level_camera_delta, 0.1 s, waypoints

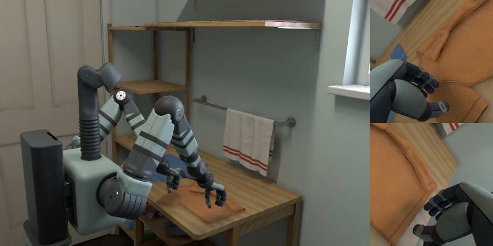R 121 655 1275, 1 100 -1, 80 -1 61, 26, tips 13 20 105, 17 58 105, 4 58 105, -10 59 102. L -44 667 1433, 0 100 0, -57 0 -82, 24, tips 12 -21 105, 18 -58 105, 3 -58 105, -11 -58 102. Base. Camera 726, 0 25 97, 100 -1 0

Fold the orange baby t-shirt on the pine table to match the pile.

R492513500500503500498t500501500i500500500m500500500r500500500 L491506490500494500500t500500500i500500500m500500500r500500500 B500500500
